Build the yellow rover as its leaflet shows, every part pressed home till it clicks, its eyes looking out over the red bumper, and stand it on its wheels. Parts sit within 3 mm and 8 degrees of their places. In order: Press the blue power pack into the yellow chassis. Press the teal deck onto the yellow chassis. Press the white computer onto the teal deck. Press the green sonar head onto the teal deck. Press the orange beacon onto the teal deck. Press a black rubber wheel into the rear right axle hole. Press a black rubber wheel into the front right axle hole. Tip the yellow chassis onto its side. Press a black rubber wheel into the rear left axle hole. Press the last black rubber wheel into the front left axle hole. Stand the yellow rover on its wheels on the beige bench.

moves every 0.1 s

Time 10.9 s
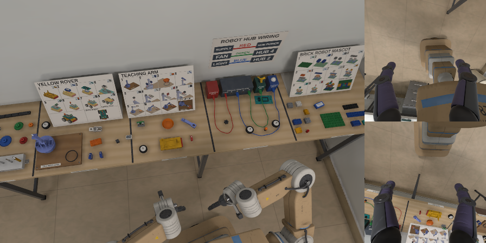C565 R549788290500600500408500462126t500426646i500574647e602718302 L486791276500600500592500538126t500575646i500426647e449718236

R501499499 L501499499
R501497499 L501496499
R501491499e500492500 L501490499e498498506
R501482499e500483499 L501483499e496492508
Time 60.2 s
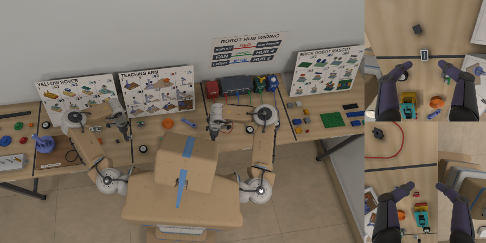C565 R542824381501600499501499400045t500469646i500531646e587731365 L422838392500600500484500599054t500535646i500465647e389738361

L500523498t500495500i500505500
L501521499500499500500t500496499i500506499
L501516499t500488497i500517496e503515502
L501511498t500496499i500506499e501514501
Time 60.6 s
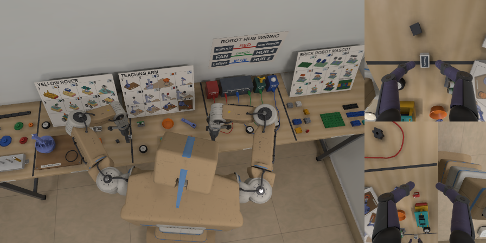C565 R542824381501600499501499400045t500469646i500531646e587731365 L422848392500600500482500598038t500528645i500473646e391744363

L500506498t500502501i500497501e500511500
L501502499e502505502
hold
L501499499
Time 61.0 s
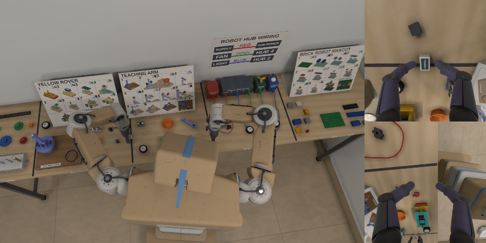C565 R542825381501600499501499400045t500469646i500531646e587731365 L422850392500600500482500598042t500530646i500471647e391747363

hold
hold
Lt500495500i500505500
hold
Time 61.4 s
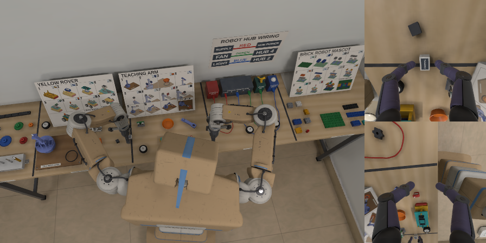C565 R542824381501600499501499400045t500469646i500531646e587731365 L422850392500600500482500598039t500528646i500472647e391747363

Lt500495500i500505500
Lt500495500i500505500
Lt500495500i500505500
Lt500495500i500505500
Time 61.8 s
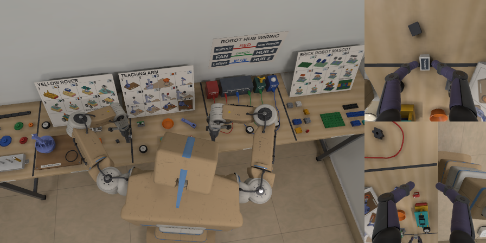C565 R542824381501600499501499400045t500469646i500531646e587731365 L422850392500600500482500598027t500521646i500478647e391747363

Lt500495500i500505500
Lt500495500i500505500
Lt500495500i500505500
Lt500499500i500502500
Lt500486494i500521491
Lt500473485i500539476
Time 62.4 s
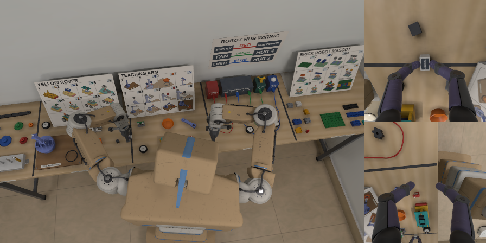C565 R542824381501600499501499400045t500469646i500531646e587731365 L422850392500600500482500598018t500517646i500482647e391747363

L501497499t500465477i500549463
L501488499t500466478i500547465
L502478499t500466479i500548465
L511470497
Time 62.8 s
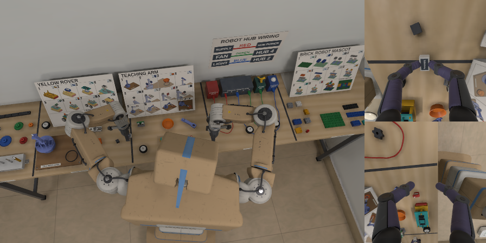C565 R542824381501600499501499400045t500469646i500531646e587731365 L423844392500600500482500598015t500514645i500483646e390745362

L522467495t500467480
L539469493500501500500
L552475490
L560480489499501500500
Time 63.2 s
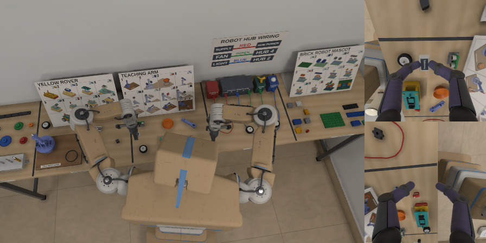C565 R542824381501600499501499400045t500469646i500531646e587731365 L439833389500600500483500599015t500514645i500483646e396739366

L561483489499501500500
L559486488500501500500e547492518
L557489488500501500500
L554491489e550490511
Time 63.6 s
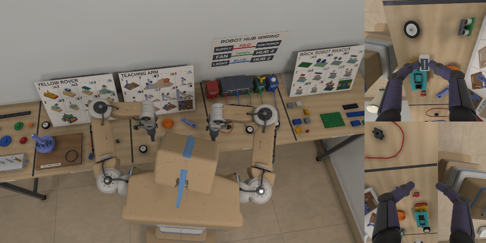C565 R542824381501600499501499400045t500469646i500531646e587731365 L463828385499600500484500599015t500514645i500483646e415736373

L548495491e547490507
L541497492500501499500
L534501493
L526506494
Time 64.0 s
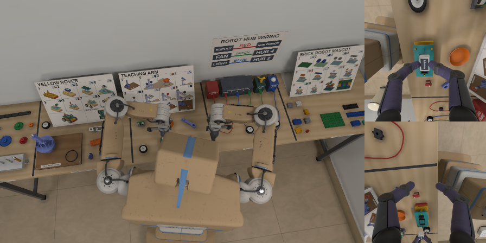C565 R543825381501600499501499400045t500469646i500531646e587731365 L480828382500600500485500599015t500514645i500483646e431733375

L518510496
L509511497
L502510498
L499507499
